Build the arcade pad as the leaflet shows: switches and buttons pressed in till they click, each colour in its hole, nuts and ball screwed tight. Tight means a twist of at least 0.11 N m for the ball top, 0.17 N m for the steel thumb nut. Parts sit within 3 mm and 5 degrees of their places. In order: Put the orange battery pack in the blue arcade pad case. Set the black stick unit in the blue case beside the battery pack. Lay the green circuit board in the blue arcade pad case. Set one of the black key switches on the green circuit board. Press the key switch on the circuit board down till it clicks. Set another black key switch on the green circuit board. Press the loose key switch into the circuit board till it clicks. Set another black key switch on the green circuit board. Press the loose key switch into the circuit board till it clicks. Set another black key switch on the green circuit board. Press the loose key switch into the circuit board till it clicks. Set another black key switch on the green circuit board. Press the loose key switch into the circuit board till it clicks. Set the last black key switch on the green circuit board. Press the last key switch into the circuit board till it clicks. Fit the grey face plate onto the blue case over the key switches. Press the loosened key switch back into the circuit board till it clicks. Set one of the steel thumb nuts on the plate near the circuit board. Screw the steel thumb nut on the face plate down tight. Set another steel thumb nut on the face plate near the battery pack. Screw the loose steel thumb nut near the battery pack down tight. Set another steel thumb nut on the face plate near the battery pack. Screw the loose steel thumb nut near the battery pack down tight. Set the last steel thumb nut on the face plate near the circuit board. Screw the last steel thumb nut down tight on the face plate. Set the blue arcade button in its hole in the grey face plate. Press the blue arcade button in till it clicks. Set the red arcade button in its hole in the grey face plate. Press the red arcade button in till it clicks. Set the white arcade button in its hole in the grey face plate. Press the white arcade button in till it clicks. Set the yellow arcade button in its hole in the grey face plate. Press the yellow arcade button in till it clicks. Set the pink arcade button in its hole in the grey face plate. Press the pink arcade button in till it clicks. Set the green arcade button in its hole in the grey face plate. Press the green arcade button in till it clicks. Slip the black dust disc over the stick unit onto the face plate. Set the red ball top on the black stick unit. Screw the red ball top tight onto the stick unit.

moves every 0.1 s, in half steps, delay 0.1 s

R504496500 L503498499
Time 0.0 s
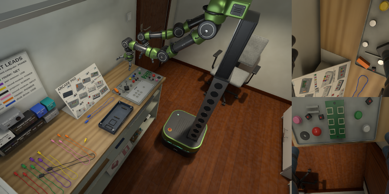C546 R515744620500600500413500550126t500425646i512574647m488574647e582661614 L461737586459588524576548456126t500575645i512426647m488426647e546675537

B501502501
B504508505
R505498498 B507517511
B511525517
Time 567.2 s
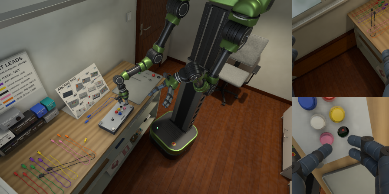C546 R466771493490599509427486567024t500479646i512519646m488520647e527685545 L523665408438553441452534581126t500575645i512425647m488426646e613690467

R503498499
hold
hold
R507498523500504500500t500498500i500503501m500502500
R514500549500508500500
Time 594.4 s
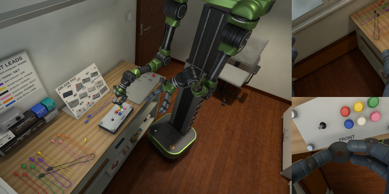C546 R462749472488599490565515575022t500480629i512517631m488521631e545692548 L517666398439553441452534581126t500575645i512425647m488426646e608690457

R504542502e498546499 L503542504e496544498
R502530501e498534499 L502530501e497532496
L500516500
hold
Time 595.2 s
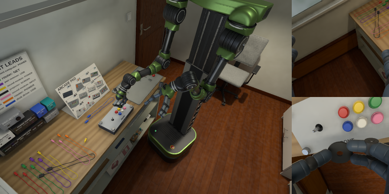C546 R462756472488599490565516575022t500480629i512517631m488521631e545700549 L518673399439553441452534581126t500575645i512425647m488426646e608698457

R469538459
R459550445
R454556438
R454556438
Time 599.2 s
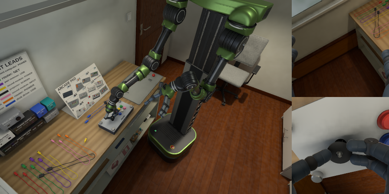C546 R447778459501600497567502575022t500479629i512517630m488521630e519689527 L518673399439553441452534581126t500575645i512425647m488426646e608698457

hold
hold
R502508501
R501518503
R501524503
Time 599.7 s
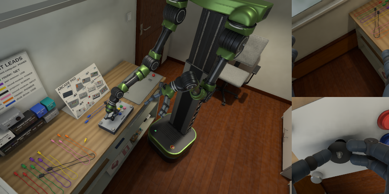C546 R447778459501600497566502575022t500479629i512517630m488520630e519689526 L518673399439553441452534581126t500575645i512425647m488426646e608698457

R501524503
R502520501
R500514500
R502508501
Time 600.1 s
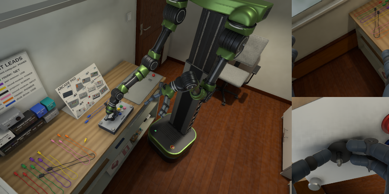C546 R447782460501600497566502575022t500479629i512517630m488520630e517688525 L518673399439553441452534581126t500575645i512425647m488426646e608698457

R502504501
hold
hold
hold
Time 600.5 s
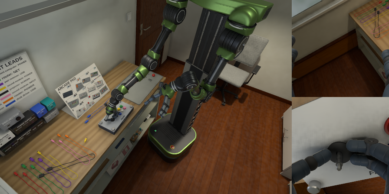C546 R447784459501600497566502575022t500479629i512517630m488521630e516687524 L518673399439553441452534581126t500575645i512425647m488426646e608698457

Ri500499500m500497499
R502496501t500501500i500499500m500499500
Rt500499500i500501500m500501500
R502492501t500497500i500502500m500502500
R502484501t500496500i500504500m500504500
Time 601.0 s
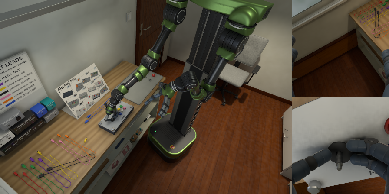C546 R447783459501600497566502575022t500479629i512517630m488521631e516687524 L518673399439553441452534581126t500575645i512425647m488426646e608698457

R501474503t500494500i500507500m500506500
R503460504t500496500i500507500m500504500
R503448504i500506500m500502500
R502446501
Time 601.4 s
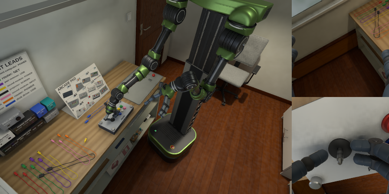C546 R447780459501600497566502575033t500474629i512523631m488526631e518688526 L518673399439553441452534581126t500575645i512425647m488426646e608698457

R502454501
R502468501
hold
hold
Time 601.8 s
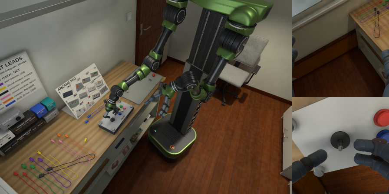C546 R447773459501600497566502575036t500473629i512526631m488526631e521690528 L518673399439553441452534581126t500575645i512425647m488426646e608698457

hold
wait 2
Rt500494506i500506506m500506506
Rt500478515i500520514m500520514
Rt500462516i500537516m500537516
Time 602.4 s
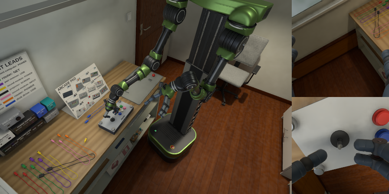C546 R447772460501600497566502575038t500472631i512527632m488527632e521690528 L518673399439553441452534581126t500575645i512425647m488426646e608698457

Rt500462510i500540509m500540509
Rt500476503
Rt500489500i500513499m500513499
Rt500494499
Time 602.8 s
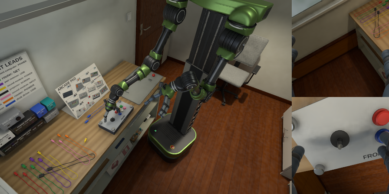C546 R447772459501600497566502575122t500431646i512570647m488570647e521690528 L518673399439553441452534581126t500575645i512425647m488426646e608698457

hold
R503496504t500503499i500495500m500495500
R506484510498496499500t500511500i500487500m500487500
R515474525500490500500t500512500i500488500m500488500
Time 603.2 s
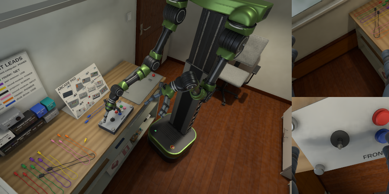C546 R447772459501600497566502575126t500426646i512573647m488573647e521690528 L518673399439553441452534581126t500575645i512425647m488426646e608698457

R532476555500476500500t500511500i500489500m500489500
R552486587500464500500t500511500i500489500m500488500
R567496611500452500500t500511500i500488500m500488500
R577502627500446500500t500511500i500488500m500488500
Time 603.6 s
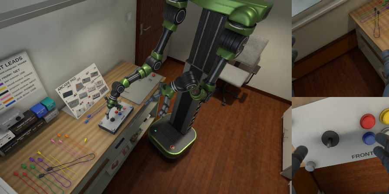C546 R450769464501600497561502579103t500439646i512559647m488559647e527694535 L518673398439553441452534581126t500575645i512425647m488426646e608698457

R579504633500442500500t500511500i500488500m500488500
R580506635500440500500t500511500i500488500m500488500
R580506635500438500500t500511500i500488500m500488500
R579506637500438500500t500511500i500488500m500488500
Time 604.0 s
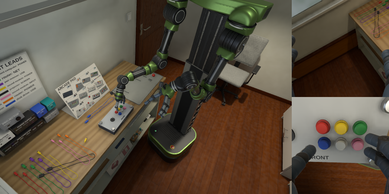C546 R462770487502600497532502595071t500455646i512543647m488543647e541699548 L518673399439553441452534581126t500575645i512425647m488426646e608698457

R579506637500438500500t500512500i500489500m500489500
R578506639502438501500t500505500i500495500m500495500
R575506640503436499500t500506500i500495500m500496500
R572506643503436499500t500504499m500497499
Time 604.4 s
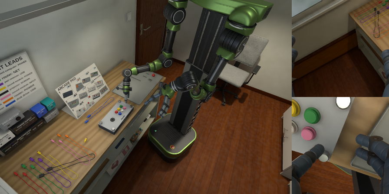C546 R474771508501600498499502600046t500467646i512531647m488530647e554700556 L518673399439553441452534581126t500575645i512425647m488426646e608698457

R567506644503438499500t500507498i500495499m500495499
R560506648502438501500t500502500i500498500m500498500
R552506651505440504500i500500499m500500501
R547506653506442510500i500501500
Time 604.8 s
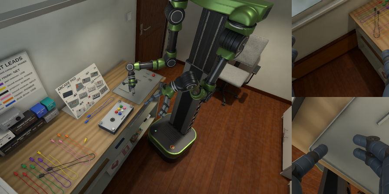C546 R485772531501600499465502594037t500472645i512527646m488527646e563700557 L518673399439553441452534581126t500575645i512425647m488426646e607698457

R540506654509444518500m500501500
R535506656514446522500
R532506657520446523500
R536506657525446521500
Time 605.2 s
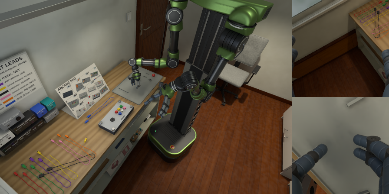C546 R490773555492600500438495579039t500471646i512528646m488528647e568699553 L518673399439553441452534581126t500575645i512425647m488426646e607698457

R547506653527446513500
R560506648528446507500
R577506641524446496500
R590506631522444486500
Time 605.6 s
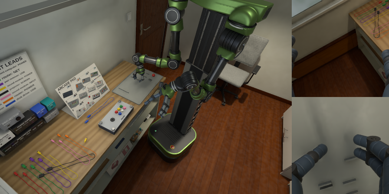C546 R495773576481598506422481559040t500471646i512528646m488528647e570699548 L518673399439553441452534581126t500575645i512425647m488426646e607698457

R605506620513444477500
R616506610506446469500
R627506602498448468500
R630504595490448469500
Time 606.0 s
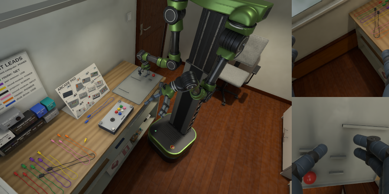C546 R511775598485598509405483528040t500471646i512528646m488528647e568699544 L518673399439553441452534581126t500575645i512425647m488426646e607698457

R627504587490450475500
R619508576492454480500
R592518559495466487500
R561528540499478493500
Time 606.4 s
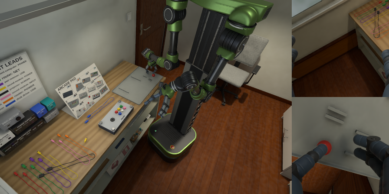C546 R530776611496600501400496502040t500471646i512528646m488528647e563699542 L518673399439553441452534581126t500575645i512425647m488426646e607698457

R534526523501488494500
hold
hold
hold
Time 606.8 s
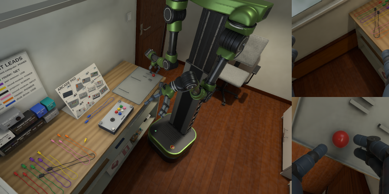C546 R538779616500600499400500492040t500471646i512528646m488528647e561699543 L518673399439553441452534581126t500575645i512425647m488426646e607698457

R501500503502500501500
hold
hold
R502520501
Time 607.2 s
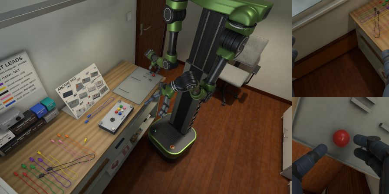C546 R538779616500600500400500491040t500471646i512528646m488528647e561699543 L518673399439553441452534581126t500575645i512425647m488426646e607698457

R501540503
R501554503
R501554503
R502540501
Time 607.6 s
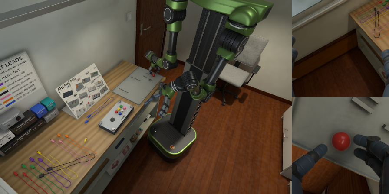C546 R538784616500600500400500491040t500471646i512528646m488528647e560700544 L518673399439553441452534581126t500575645i512425647m488426646e607698457

hold
hold
hold
hold
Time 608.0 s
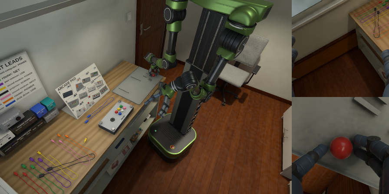C546 R538789616500600500400500492040t500471646i512528646m488528647e559700546 L518673399439553441452534581126t500575645i512425647m488426646e607698457

hold
hold
R502500501
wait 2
R502500501t500506500i500496500m500495500
hold
Rt500506500i500496500m500495500
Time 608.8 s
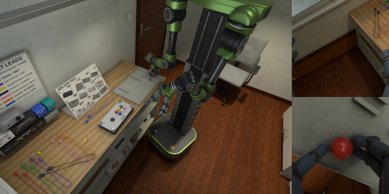C546 R538789616500600500400500492035t500474646i512526646m488526647e559700545 L518673399439553441452534581126t500575645i512425647m488426646e607698457

Rt500506500i500496500m500495500
R502500501t500501499i500496500m500495500
Rt500502499i500500501m500499500
Rt500505498i500498499m500498499
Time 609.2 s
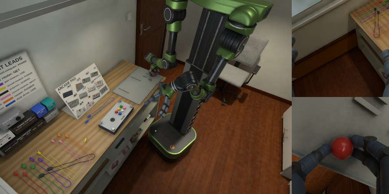C546 R538789616500600500400500492029t500477646i512523647m488522647e559700546 L518673399439553441452534581126t500575645i512425647m488426646e607698457

Rt500509497i500496498m500496498
Rt500510497i500494498m500493498
Ri500494498
R496490500500496500500
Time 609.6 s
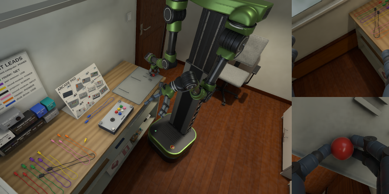C546 R538789616500600500400500492027t500479645i512523646m488522646e559700546 L518673399439553441452534581126t500575645i512425647m488426646e607698457

R486474498500490500500
R459464494500474500500
R424462488500452500500
R391464482500432500500
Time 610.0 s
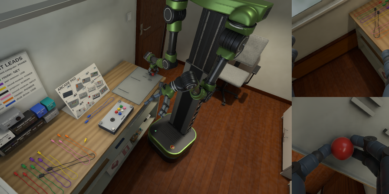C546 R534786616500600500401500484026t500479645i512523646m488522646e560700545 L518673399439553441452534581126t500575645i512425647m488426646e607698457

R369466478499418502500
R357466470499410502500
R354468457499406502500
R359468438499406502500
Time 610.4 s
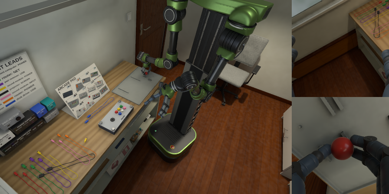C546 R514780612500600500417501444026t500479645i512523646m488522647e562700548 L518673399439553441452534581126t500575645i512425647m488426646e607698457

R371468417499408502500
R387470398497412501500
R404470381499418502500
R418474368499424502500
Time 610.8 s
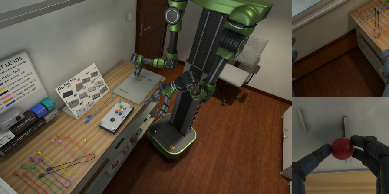C546 R494776599501600501454501411026t500479645i512523646m488522647e563700551 L518673399439553441452534581126t500575645i512425647m488426646e607698457

R429474360499428502500
R435476356497430501500
R439476354497432501500
R444476352497428501500
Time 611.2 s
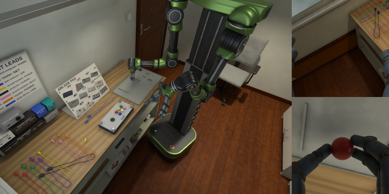C546 R482772577501600501492501400026t500479645i512523646m488522647e565700555 L518673399439553441452534581126t500575645i512425647m488426646e607698457

R457474349497424501500
R473470348497416501500
R491466345497408501500
R509464345496400500500
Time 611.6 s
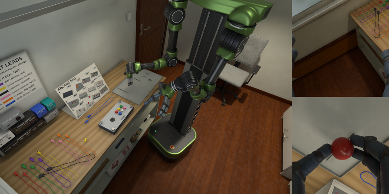C546 R475768553500600501533501406026t500479645i512523646m488522647e564700558 L517673399439553441452534581126t500575645i512425647m488426646e607698457

R524462346496392500500
R530460348498386499500
R527458349498380499500t500507498i500493498m500492497
R517458353498376499500
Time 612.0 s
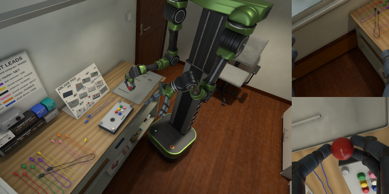C546 R478762529500600501580500439026t500479645i512523646m488522647e565699563 L518673399439553441452534581126t500575645i512425647m488426646e607698457

R504456356496372500500
R494456364496374500500
R484458375497380501500
R480462393497396501500
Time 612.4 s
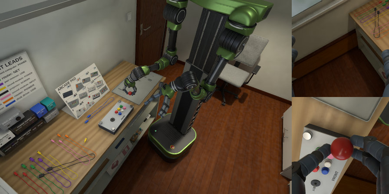C546 R479755507501600501600499503026t500479645i512523646m488522646e563700564 L518673399439553441452534581126t500575645i512425647m488426646e607698457

R481470418497418501500
R486478445497444501500
R492488470497468501500
R497494488
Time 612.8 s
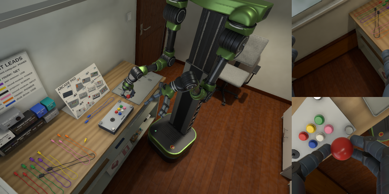C546 R477751494500600501589499545026t500479645i512523646m488522646e557700559 L518673398439553441452534581126t500575645i512425647m488426646e607698457

hold
hold
hold
B501500500
B508502500
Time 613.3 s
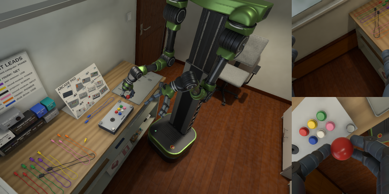C546 R476751493500600500587500549026t500479645i512523646m488522646e556700558 L518673399439553441452534581126t500575645i512425647m488426646e608698457

B520506500
B533511500
B541513500
B544514500
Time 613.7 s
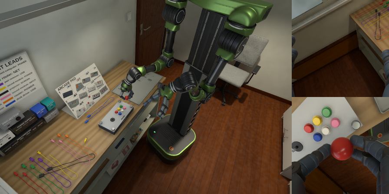C546 R473750487500600499587501549026t500479645i512523646m488522646e552700552 L515672394438552441452534581126t500575645i512425647m488426646e603698450

B539512500
B528509500
B514504500
hold
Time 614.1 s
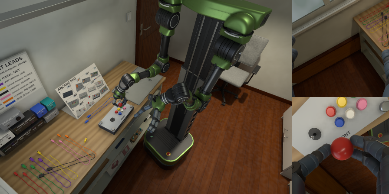C546 R462751470500600501587499549026t500479645i512523646m488522646e543700538 L503674375439553442452533581126t500575645i512425647m488426646e594698436

hold
hold
hold
hold
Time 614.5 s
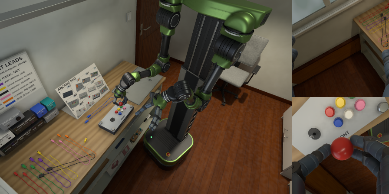C546 R464750473500600500587501549026t500479645i512523646m488522646e543700538 L505672379438552441452534581126t500575645i512425647m488426646e594698436

hold
hold
hold
hold
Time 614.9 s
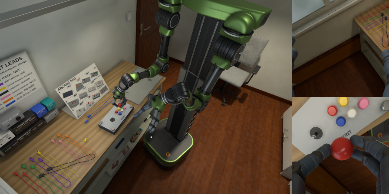C546 R462751470500600500587500549026t500479645i512523646m488522646e542700537 L503673376439553441452534581126t500575645i512425647m488426646e594698435

hold
hold
hold
hold
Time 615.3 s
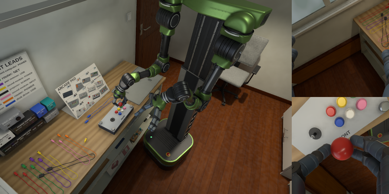C546 R463751471500600500587500549026t500479645i512523646m488522646e543700537 L504673378439553441452534581126t500575645i512425647m488426646e594698436

R492510489
R481520480
R466536464
R454550452
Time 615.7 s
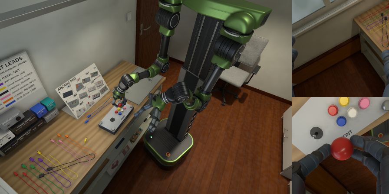C546 R461752470500600500587500548026t500479645i512523646m488522646e541700536 L504673377439553441452534581126t500575645i512425647m488426646e594698436

R446556441
R446558441
R453550449
R463538461
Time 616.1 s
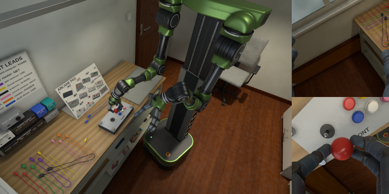C546 R454760461500600500587500548026t500479645i512523646m488522646e533700528 L504673377439553441452534581126t500575645i512425647m488426646e594698436

R478522476
R488510488
hold
hold
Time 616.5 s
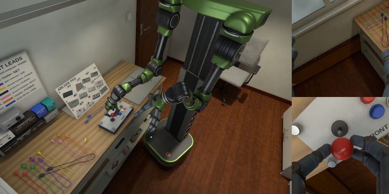C546 R449766456500600500587500549026t500479645i512523646m488522646e527699523 L504673377439553441452534581126t500575645i512425647m488426646e594698436

hold
hold
R497506507
R493514514
R492520516
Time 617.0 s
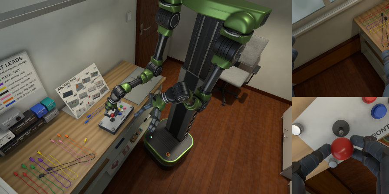C546 R448766456500600500587500549026t500479645i512523646m488522646e527699523 L504673377439553441452534581126t500575645i512425647m488426646e594698436

R495520515
R498516510
R497514505
R500514504
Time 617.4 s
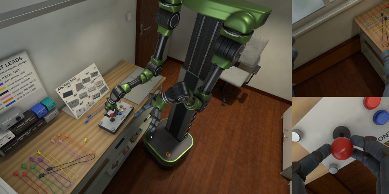C546 R447769458500600500587500549026t500479645i512523646m488522646e527699523 L504673377439553441452534581126t500575645i512425647m488426646e594698436

R501512503
R502508501
R502506501
hold
